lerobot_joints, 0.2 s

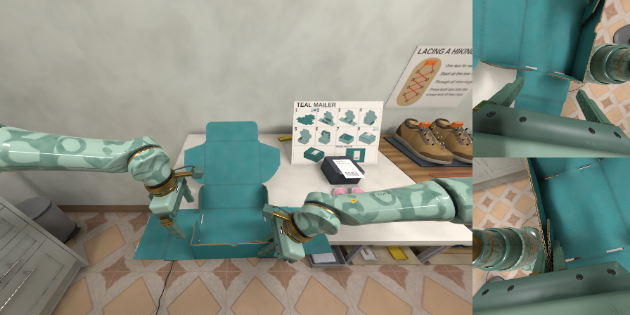R joints 92 44 -116 122 -114 41 -23, 367 -74 899, 1 53 -85, 100 0 1, 9. L joints 112 42 -118 115 -100 67 -41, 427 143 972, 0 -22 -98, -100 -1 0, 104. Torso joints 346. Base. Head 0 38. Camera 150 0 1395, 79 0 -62, 0 -100 0
{"right_j1.pos": 92.3, "right_j2.pos": 44.3, "right_j3.pos": -116.1, "right_j4.pos": 121.8, "right_j5.pos": -113.6, "right_j6.pos": 41.5, "right_j7.pos": -22.8, "right_grip.pos": 8, "left_j1.pos": 111.7, "left_j2.pos": 41.9, "left_j3.pos": -118.3, "left_j4.pos": 114.9, "left_j5.pos": -100.3, "left_j6.pos": 67.3, "left_j7.pos": -40.7, "left_grip.pos": 94, "t1.pos": 345.6, "forward.pos": 0.0, "left.pos": 0.0, "turn_left.pos": 0.0, "pan.pos": -0.1, "tilt.pos": 37.9}

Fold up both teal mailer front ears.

{"right_j1.pos": 92.2, "right_j2.pos": 44.2, "right_j3.pos": -116.1, "right_j4.pos": 121.8, "right_j5.pos": -113.4, "right_j6.pos": 41.5, "right_j7.pos": -22.9, "right_grip.pos": 0, "left_j1.pos": 112.9, "left_j2.pos": 29.9, "left_j3.pos": -119.3, "left_j4.pos": 102.3, "left_j5.pos": -98.8, "left_j6.pos": 73.9, "left_j7.pos": -44.4, "left_grip.pos": 98, "t1.pos": 345.7, "forward.pos": 0.0, "left.pos": 0.0, "turn_left.pos": 0.0, "pan.pos": 0.0, "tilt.pos": 38.0}
